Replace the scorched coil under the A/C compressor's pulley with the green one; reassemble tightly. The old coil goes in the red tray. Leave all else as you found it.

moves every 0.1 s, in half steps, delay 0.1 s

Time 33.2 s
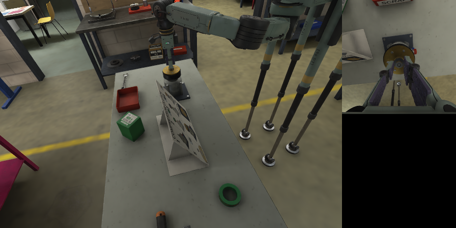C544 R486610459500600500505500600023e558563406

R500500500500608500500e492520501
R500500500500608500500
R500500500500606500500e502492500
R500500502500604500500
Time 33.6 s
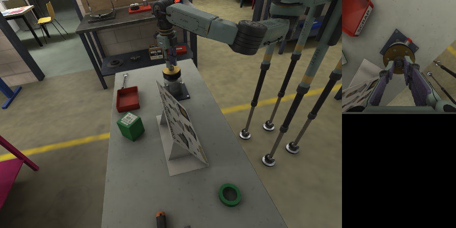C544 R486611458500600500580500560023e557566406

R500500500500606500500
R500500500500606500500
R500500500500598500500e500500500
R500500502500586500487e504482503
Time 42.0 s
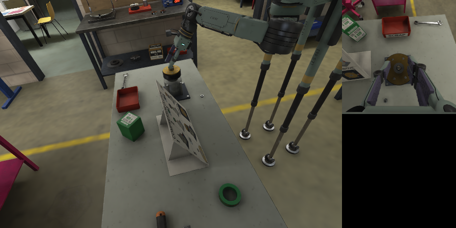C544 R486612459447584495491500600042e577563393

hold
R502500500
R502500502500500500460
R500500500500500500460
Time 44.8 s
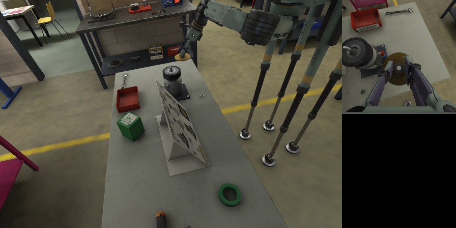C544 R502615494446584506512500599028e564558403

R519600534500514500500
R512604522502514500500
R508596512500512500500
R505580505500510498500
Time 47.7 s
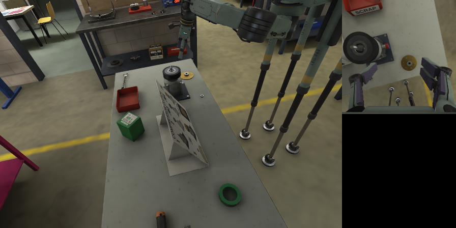C544 R499609484476597504507497600107e562556406

R471496444498492488500
R467500433498492486500
R460510422497490483500
R461522420497486479500
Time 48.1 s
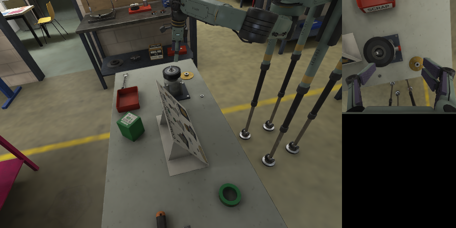C544 R492608472485599503501497600108e563557405

R471538444497488481500
R483550467496492485500
R494552487497496493500
R499548496
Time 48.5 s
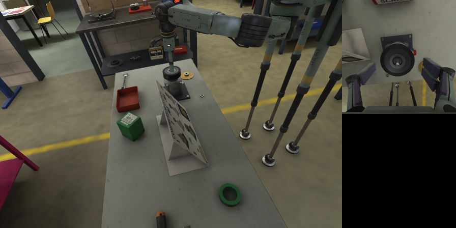C544 R486615459499600500492500600108e559561406

R500542500
R500538500500498500500
R500520500
R500506500500500500500
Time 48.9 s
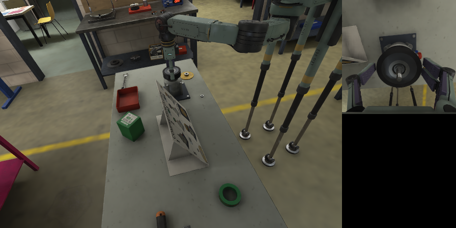C544 R485624458500600500491500600108e558565405

hold
R500500500500500500460
R500500500500500500460
R500500500500500500460
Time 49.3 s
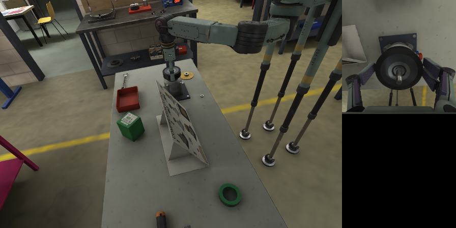C544 R485625458500600500491500600107e558565405

R500500500500500500460
R500500500500500500460
R500500500500500500490
R500500500500500500490
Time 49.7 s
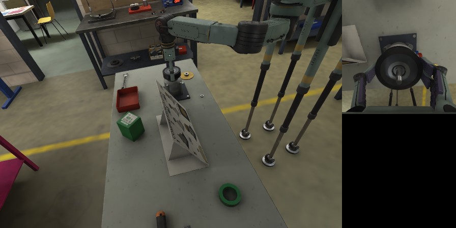C544 R485625459500600500491500600094e558566405

R500500500500500500490
hold
hold
hold
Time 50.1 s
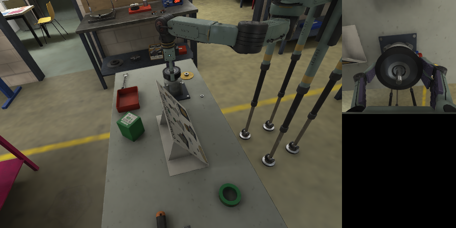C544 R485625459500600500491500600094e558566405

hold
R500492500
R500482500
R500472500
R500462500
R500456500
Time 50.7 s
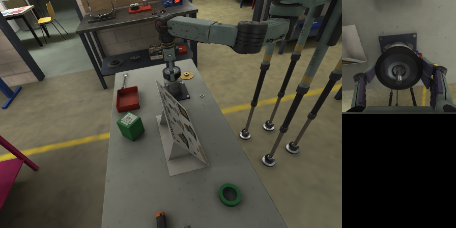C544 R485625458501600500491500600093e559565405

R500444500
R500446500
R502454500
R502464502
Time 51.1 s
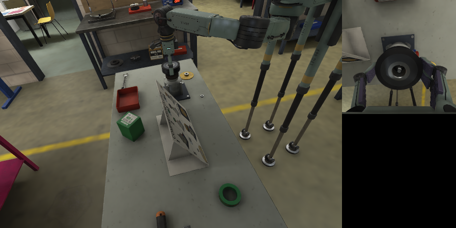C544 R485616458500600500491500600093e559561406

R499450504500502500500
R495448515500506500500e489488514
R488458534500508500500e478492525
R478490559500510500500e461498540
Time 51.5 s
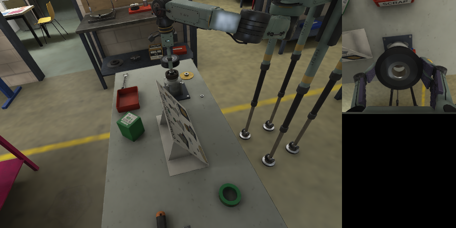C544 R485607460500600500493500600093e558558408

R471514576500512500500
R471526578500510500500
R474528569500508502500
R478524555500508502500
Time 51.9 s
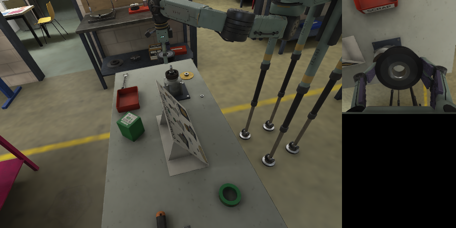C544 R479609474501600500501500600093e549559418

R482522546
R481532552500506500500
R476548561500510500500
R474564567500512502500
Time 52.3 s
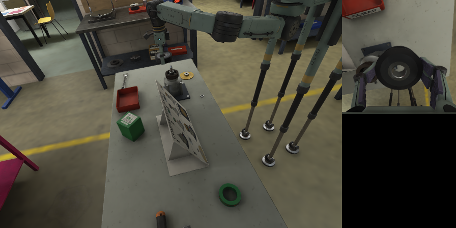C544 R475616485500600500505500600093e542563426

R475578565500512502500
R481588554502512500500
R485596542502512500500
R492590525500510502500
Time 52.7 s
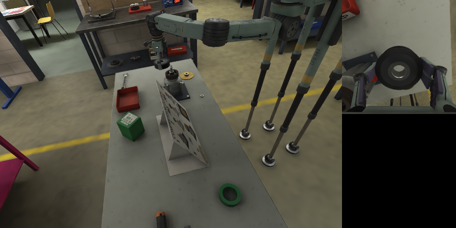C544 R469634499501600500515500599093e535572437

R496576511500508502500
R499556504
R500534500502504500500
R500520498
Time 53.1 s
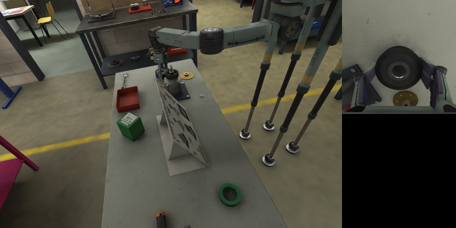C544 R468652503500600500520500598093e533581440

R500512498
R500504500
hold
hold
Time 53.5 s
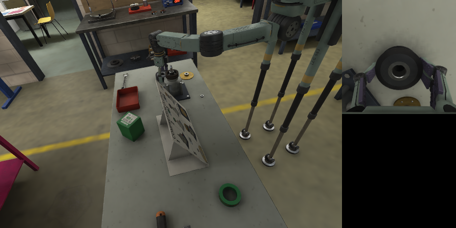C544 R468655503500600500522500598093e533583440

R502502500500500500510
R502498500500500500514
hold
hold
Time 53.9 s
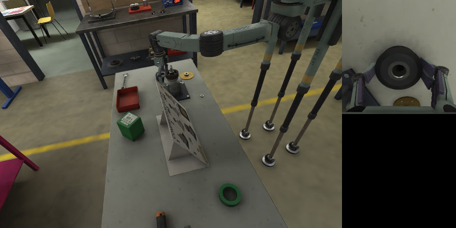C544 R468655503500600500522500598100e533583440

hold
R500496500
R500480500
R500458500
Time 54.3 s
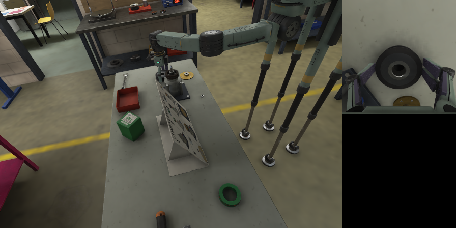C544 R468654503500600500522500598108e533583440

R500440498499498504500
R500426498500496510472
R501412492501492518500
R505402481502490523500
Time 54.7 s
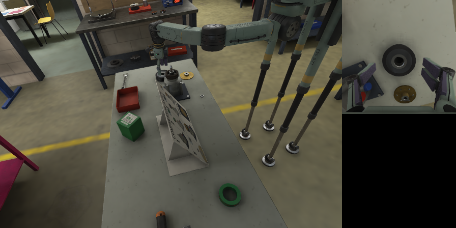C544 R468641502495600500520501598105e534576438

R511400469502490527500
R518406456502490527500
R524416443502488527500e557454428
R525428433502490525500
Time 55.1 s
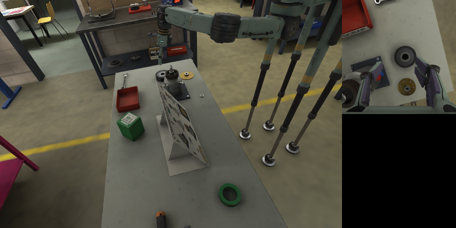C544 R472618493472596500510503599080e545561422

R525446435501492520500
R524462443501494516500
R520476453502494512500
R520482453500494510500
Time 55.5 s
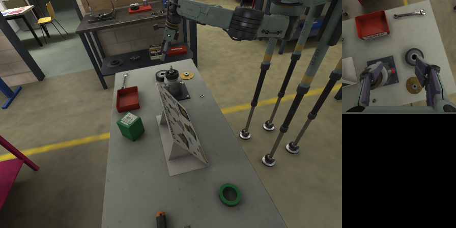C544 R477609482460592499505503600080e555557412

R524482443500494514500
R528484430501492520500
R531496422502490525500
R529514426502488527500
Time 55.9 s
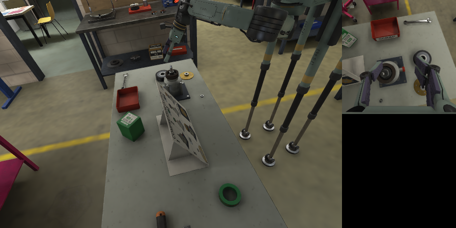C544 R482606469449586498499502600080e568555401

R521538447502490527500
R511554471502492523500
R506558487502494514500
R503548496
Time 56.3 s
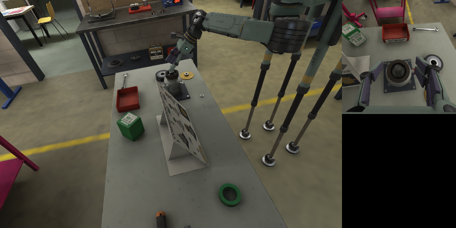C544 R486614459434575495492500600080e581561391

R500540500
R500534502500500500500
R500522500
hold
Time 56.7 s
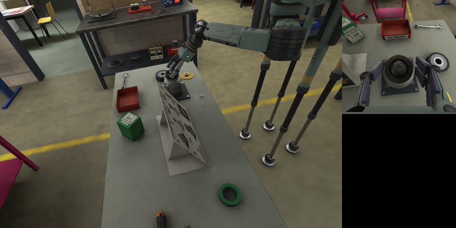C544 R486623459433574495492500600080e581567390

hold
R500498500500500500480
hold
hold
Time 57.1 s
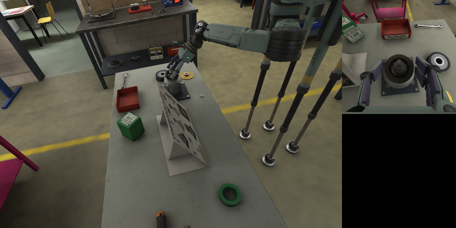C544 R486623459433574495492500600077e581567390

hold
hold
hold
hold
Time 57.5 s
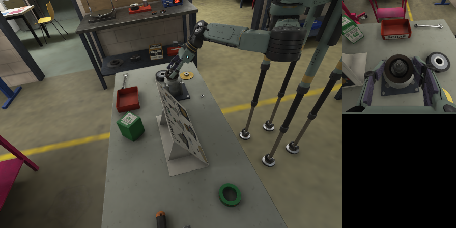C544 R486623459433574495492500600069e581567390

hold
hold
hold
R500478500
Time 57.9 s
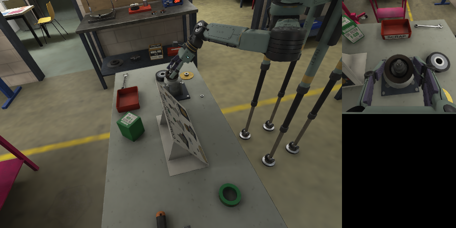C544 R486623459433574495491500600068e581567390

R500452500
R500430500
R500420500
R496434499
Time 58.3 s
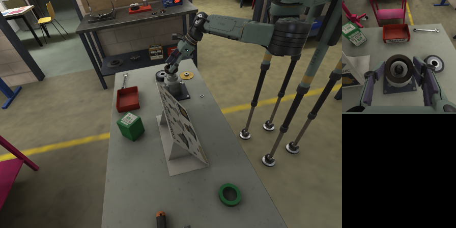C544 R486612459434575495492500600068e582563390

R486454498
R460478495
R435492491
R413506487500498500500
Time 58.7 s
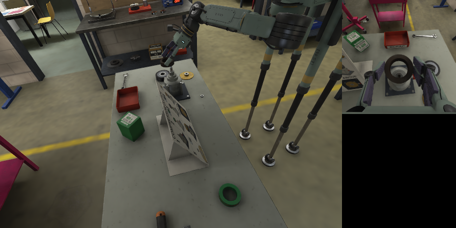C544 R480604458434575494491500600068e581559392

R399512485
R399516485
R407518484
R431514488
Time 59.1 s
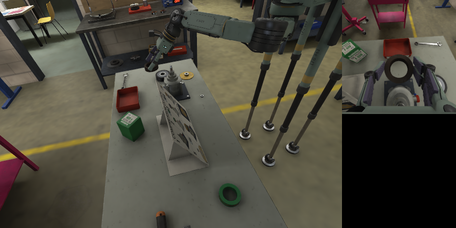C544 R459607455434575494491500600068e569562398

R445512491
R441514490
R429522490500498502500
R415532488
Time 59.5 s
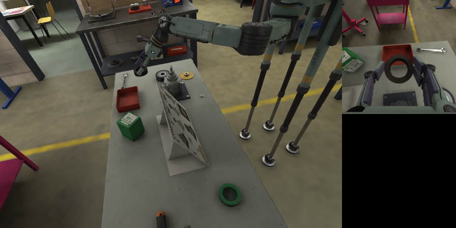C544 R445610452434575494490500600068e561566403

R405542486
R405558486
R417570488
R439580490
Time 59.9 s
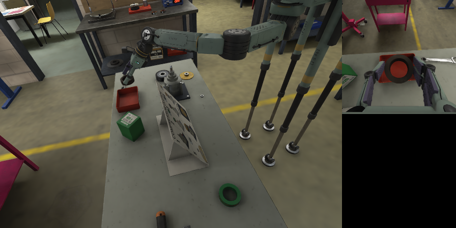C544 R424623449434575494490500599068e547577415

R459580493
R478564496500498502500
R492546499
R500524500
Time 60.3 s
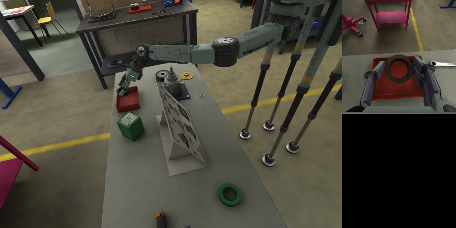C544 R418636448434574493489500599068e543584420

hold
hold
hold
hold
R512510502
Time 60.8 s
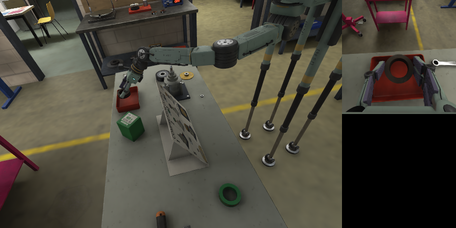C544 R418638448434574493489500599068e543586420

R522522504
R518538503
R508546501
R502540500
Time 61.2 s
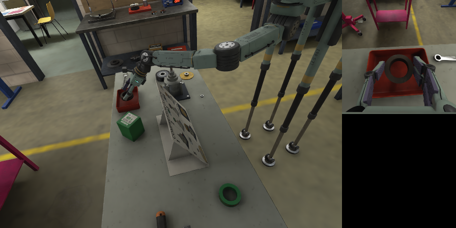C544 R421645448434574493489500599068e544588418

R500526500
R500518500
R500514500
hold
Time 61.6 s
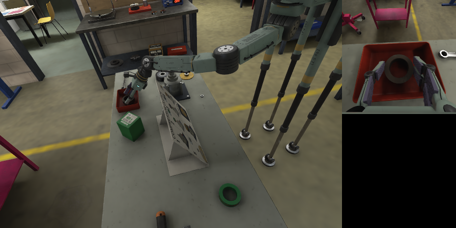C544 R421651449433574493489500599068e544591418

R502504500
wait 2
R500502500500500500510
R500498500500500500511
hold
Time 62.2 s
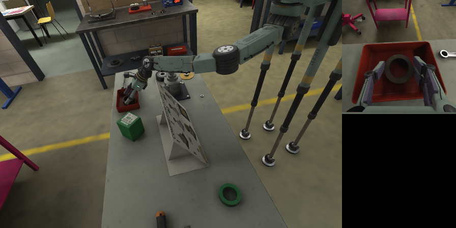C544 R421651449433574493489500599069e544592418

hold
hold
R500496500
R500478500e500480498
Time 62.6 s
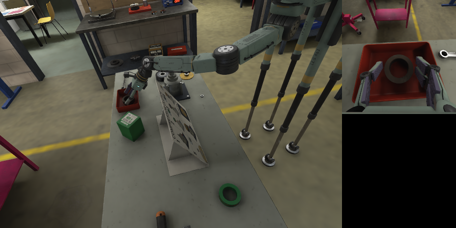C544 R421650449433574493489500599080e544592418

R500456498
R500436498498498500500
R502426498498496500504
R510416491500494500500
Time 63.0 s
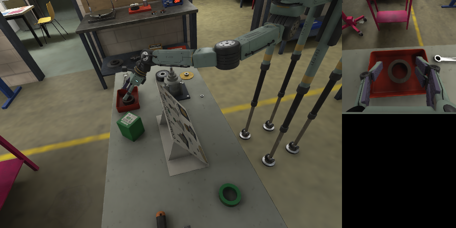C544 R421640448433574491488501599080e544586418

R516406478500490502500
R529406462500486502500
R539412452498486502500
R547422439498486502500
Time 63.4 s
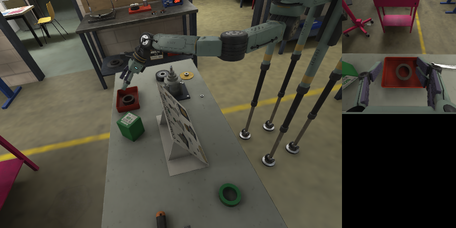C544 R426621443433573486480501598084e548576414

R554430432500486502500
R559440425500486500500
R559446425498488500500
R562452419498488502500
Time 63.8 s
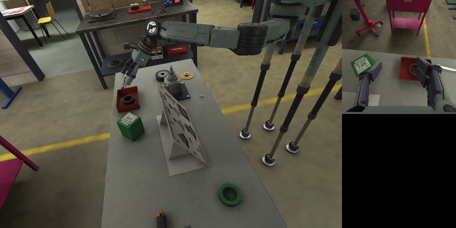C544 R439605426434572478470502595084e562565403

R565458418500488502500
R565464418500488502500
R565468418498488500500
R565470416498488500500
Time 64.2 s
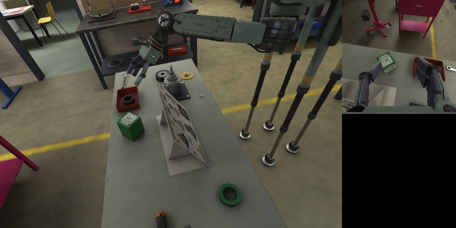C544 R451597411435570472462501593084e573561396

R567472414500488502500
R567476416500488502500e573484476
R565478418498488500500
R557480427498490500500
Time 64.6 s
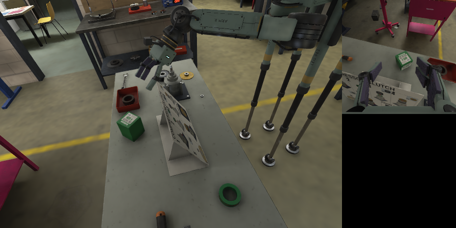C544 R466591393436569466454502589084e589558389

R554484434500492500500
R544488445500492502500
R541490448500492502500
R547490441498492500500
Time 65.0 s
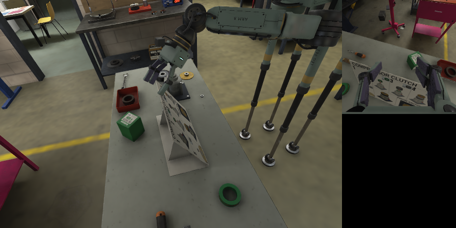C544 R476588379438569462449502586084e601557386

R557488428498490500500
R562490421500490502500
R567494416500488502500
R570498412498486502500
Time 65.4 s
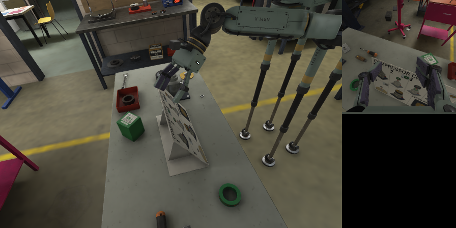C544 R489586364440568457443502582084e613558385

R570502412498486502500
R569510414500486502500
R569518416498486502500
R567528418498486502500
